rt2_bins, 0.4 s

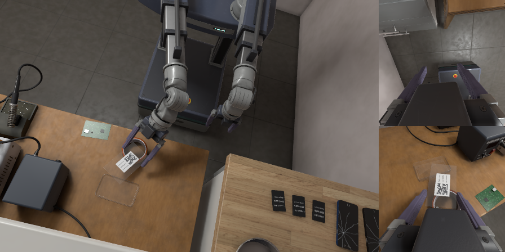R 759 -102 52, 60 -34 -73, -49 -87 0, 77. L 549 171 -13, 0 0 -100, 0 -100 0, 80. Camera 986 -24 892, -41 8 -91, -21 96 18

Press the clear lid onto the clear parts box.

0 152 131 128 128 128 71 51 128 128 128 128 128 128 0
